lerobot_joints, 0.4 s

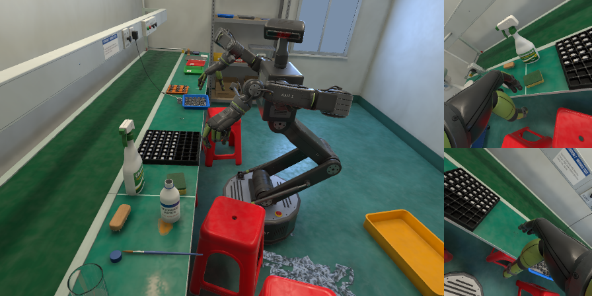R joints 119 14 -84 118 -95 97 -77, 358 26 209, 0 0 -100, 100 0 0, 96, tips 15 -12 123, 21 106 124, 4 106 125, -13 107 122, -28 104 102. L joints 56 118 -46 113 94 -61 29, 334 542 186, 5 -3 -100, -91 -40 -3, 42, tips 15 -18 124, 24 -74 126, 6 -76 125, -10 -40 66, -21 -39 60. Torso joints 243. Camera 357 1353 653, -5 -86 -52, -100 2 6
{"right_j1.pos": 119.5, "right_j2.pos": 14.4, "right_j3.pos": -84.5, "right_j4.pos": 118.2, "right_j5.pos": -94.7, "right_j6.pos": 96.6, "right_j7.pos": -76.8, "right_grip.pos": 100, "right_thumb_x.pos": 14.9, "right_thumb_y.pos": -12.0, "right_thumb_z.pos": 123.1, "right_index_x.pos": 21.1, "right_index_y.pos": 105.6, "right_index_z.pos": 124.2, "right_middle_x.pos": 3.9, "right_middle_y.pos": 106.3, "right_middle_z.pos": 125.3, "right_ring_x.pos": -12.6, "right_ring_y.pos": 106.7, "right_ring_z.pos": 121.6, "right_little_x.pos": -28.2, "right_little_y.pos": 104.3, "right_little_z.pos": 102.2, "left_j1.pos": 56.5, "left_j2.pos": 118.3, "left_j3.pos": -46.0, "left_j4.pos": 112.8, "left_j5.pos": 93.5, "left_j6.pos": -60.5, "left_j7.pos": 29.4, "left_grip.pos": 44, "left_thumb_x.pos": 15.1, "left_thumb_y.pos": -17.6, "left_thumb_z.pos": 124.4, "left_index_x.pos": 23.9, "left_index_y.pos": -73.6, "left_index_z.pos": 125.7, "left_middle_x.pos": 5.8, "left_middle_y.pos": -75.8, "left_middle_z.pos": 125.4, "left_ring_x.pos": -10.1, "left_ring_y.pos": -39.7, "left_ring_z.pos": 66.0, "left_little_x.pos": -21.4, "left_little_y.pos": -39.2, "left_little_z.pos": 59.6, "t1.pos": 243.3}

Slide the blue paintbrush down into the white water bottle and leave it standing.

{"right_j1.pos": 119.5, "right_j2.pos": 14.5, "right_j3.pos": -84.5, "right_j4.pos": 118.3, "right_j5.pos": -94.7, "right_j6.pos": 96.6, "right_j7.pos": -76.8, "right_grip.pos": 100, "right_thumb_x.pos": 14.9, "right_thumb_y.pos": -12.0, "right_thumb_z.pos": 123.1, "right_index_x.pos": 21.1, "right_index_y.pos": 105.6, "right_index_z.pos": 124.3, "right_middle_x.pos": 3.9, "right_middle_y.pos": 106.3, "right_middle_z.pos": 125.3, "right_ring_x.pos": -12.6, "right_ring_y.pos": 106.7, "right_ring_z.pos": 121.6, "right_little_x.pos": -28.2, "right_little_y.pos": 104.3, "right_little_z.pos": 102.2, "left_j1.pos": 51.4, "left_j2.pos": 113.6, "left_j3.pos": -47.0, "left_j4.pos": 97.4, "left_j5.pos": 86.2, "left_j6.pos": -58.9, "left_j7.pos": 36.1, "left_grip.pos": 31, "left_thumb_x.pos": 15.1, "left_thumb_y.pos": -24.6, "left_thumb_z.pos": 124.4, "left_index_x.pos": 23.9, "left_index_y.pos": -67.6, "left_index_z.pos": 125.2, "left_middle_x.pos": 5.8, "left_middle_y.pos": -68.9, "left_middle_z.pos": 125.4, "left_ring_x.pos": -10.2, "left_ring_y.pos": -39.8, "left_ring_z.pos": 65.7, "left_little_x.pos": -20.8, "left_little_y.pos": -39.5, "left_little_z.pos": 59.4, "t1.pos": 243.3}
